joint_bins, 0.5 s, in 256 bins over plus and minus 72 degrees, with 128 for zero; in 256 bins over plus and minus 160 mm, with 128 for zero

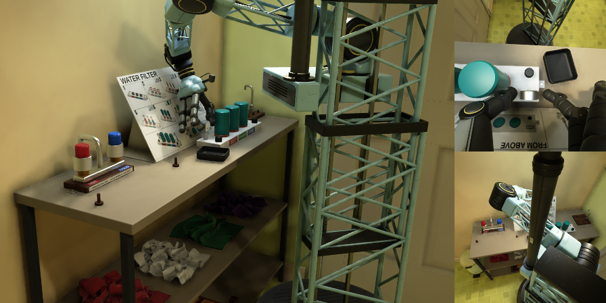R joints -96 72 -65 111 -120 -79 41, 365 380 944, -33 -31 -89, -73 68 3, 50, tips 0 -38 176, 30 121 160, 0 36 178, -30 113 167. Torso joints 637. Camera -1373 762 1400, 92 -25 -30, -25 -97 3

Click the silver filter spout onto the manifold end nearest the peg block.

129 115 113 133 120 123 128 84 128 128 128 128 129 126 128 128 128 128 128 128 129
